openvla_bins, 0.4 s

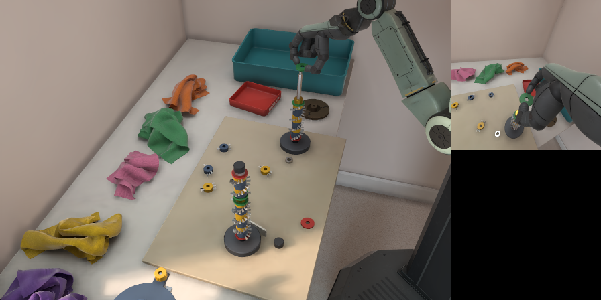R 212 -227 1209, -29 82 49, -50 -57 65, 16, tips 23 31 129, 23 80 131, 8 54 76, -13 51 67. Camera 960, -5 -73 -68

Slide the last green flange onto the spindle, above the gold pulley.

125 134 131 128 128 128 2 128 128 128 128 128 128 128 128 128 128 128 128
